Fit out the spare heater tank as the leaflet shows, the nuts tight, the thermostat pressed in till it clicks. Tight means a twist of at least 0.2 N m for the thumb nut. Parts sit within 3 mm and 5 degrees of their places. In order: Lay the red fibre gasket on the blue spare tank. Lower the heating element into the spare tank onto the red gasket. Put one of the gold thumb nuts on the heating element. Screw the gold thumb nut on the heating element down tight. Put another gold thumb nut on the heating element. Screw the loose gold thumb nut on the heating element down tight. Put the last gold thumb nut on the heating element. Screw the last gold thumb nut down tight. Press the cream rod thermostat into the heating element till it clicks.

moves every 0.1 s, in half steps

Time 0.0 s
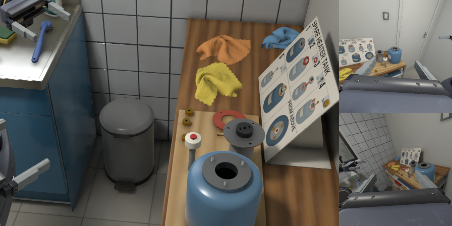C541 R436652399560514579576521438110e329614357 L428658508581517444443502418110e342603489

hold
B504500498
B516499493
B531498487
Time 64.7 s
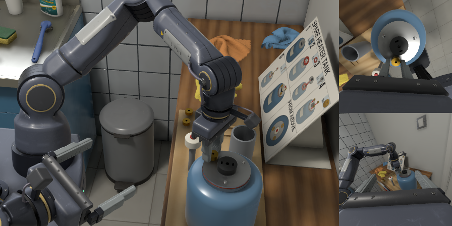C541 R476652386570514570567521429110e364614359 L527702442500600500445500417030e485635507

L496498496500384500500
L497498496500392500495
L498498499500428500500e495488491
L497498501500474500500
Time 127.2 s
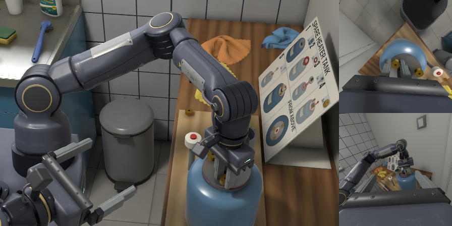C541 R476652386570514570567521429110e364614359 L533703422500600500445500584030e500652492

L500498500500462500500
L501498498500414500500e497490496
L501498498500390500500
L503498499500386500500
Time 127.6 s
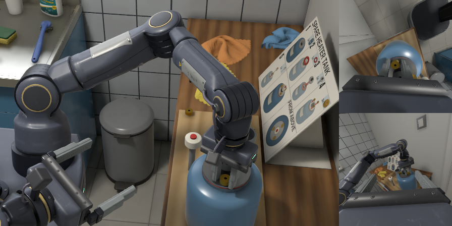C541 R476652386570514570567521429110e364614359 L533703421500600500412500547030e499650492

L502498501500386500500
L502498501498384499500e495484497
L502498501500386500500
L504498502500392500495
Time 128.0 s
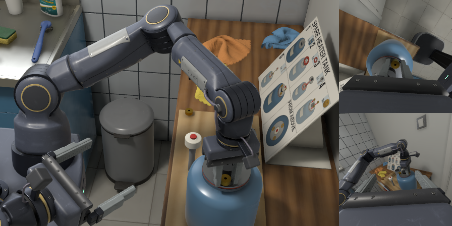C541 R476652386570514570567521429110e364614359 L534703421500600500405500467030e498646491

L502498501501426498500
L499498502501476498500
L497500501500538500495
L496500500500588500500
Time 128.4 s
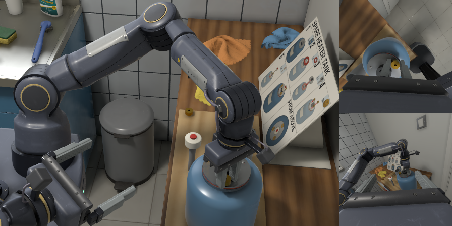C541 R476652386570514570567521429110e364614359 L534703421500600500414500449025e497644490

L493500501500608500500
L493500501500614500500e510526507
L495500502500614500500
L494498504500612500500
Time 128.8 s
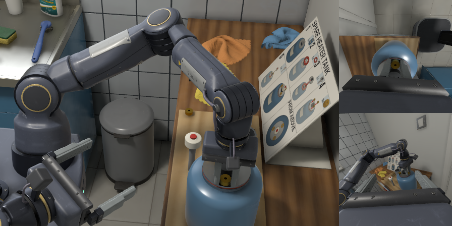C541 R476652386570514570567521429110e364614359 L533703421500600500404500527025e499649491

L494500504500614500500
L496500504500606500500
L496498503500568500500
L497498501500526500500
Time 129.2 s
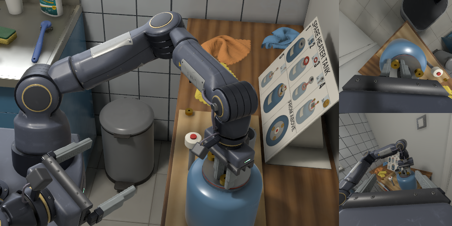C541 R476652386570514570567521429110e364614359 L533703422500600500444500583025e500652492

hold
hold
L497498501500504500510
L497498501500500500505
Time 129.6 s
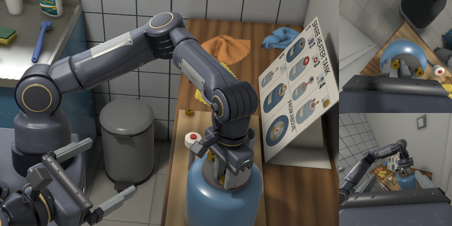C541 R476652386570514570567521429110e364614359 L533703422500600500446500584025e500652492

L500498500500460500500e501502498
L500498500500414500500
L501500498500388500500
L503498499500384500500
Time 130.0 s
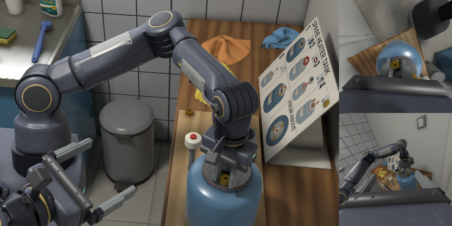C541 R476652386570514570567521429110e364614359 L533703421500600500412500548030e499650492

L503498499500384500500
L502498501498388499500e495484497
L501500503500388500500
L503500504500392500470
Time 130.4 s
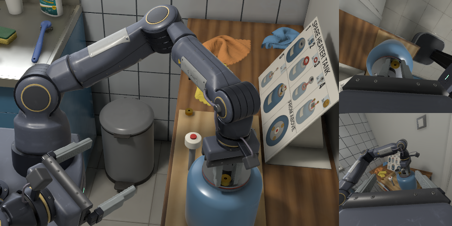C541 R476652386570514570567521429110e364614359 L534703422500600500406500467030e498646491

L502498501500426500500
L498498499500476500500
L497498501500538500500
L496498500498586499500
